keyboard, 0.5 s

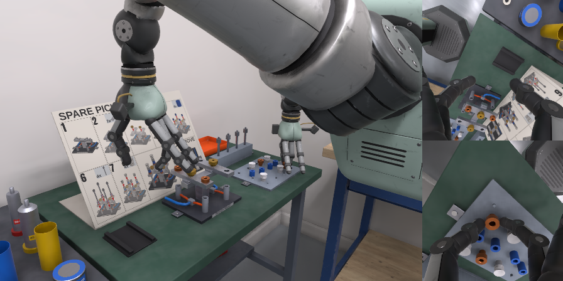R 263 429 1020, 0 100 1, 8 1 -100, 19, tips 0 -20 145, 23 100 131, 0 17 147, -23 102 130. L -126 240 568, -1 100 0, -96 -1 26, 50, tips 0 35 145, 23 -99 133, 0 -33 147, -23 -96 135. Base. Camera 463, 1 33 94, 100 -2 0

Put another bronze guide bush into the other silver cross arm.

R> a2 r25 s2 q5 x18 thumb 0 10 -3 index 0 -11 9 middle 0 -13 -5 ring 0 -13 10
